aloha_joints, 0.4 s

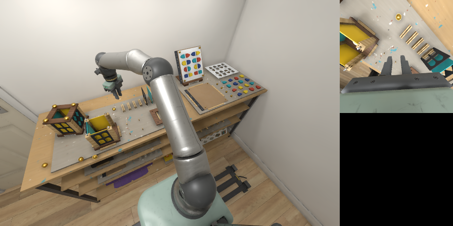R joints 6 49 37 66 -28 74 -18, 668 143 203, 0 0 -100, 72 -70 0, 22. Torso joints 579. Base. Camera 2 116 727, 58 -29 -76, -44 -90 0
[0.109, 0.857, 0.640, 1.145, -0.485, 1.285, -0.307, 0.20, 0.579, 0.000, 0.000, 0.000]

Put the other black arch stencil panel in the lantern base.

[0.177, 0.932, 0.513, 0.969, -0.415, 1.332, 0.018, 0.20, 0.579, 0.000, 0.000, 0.000]
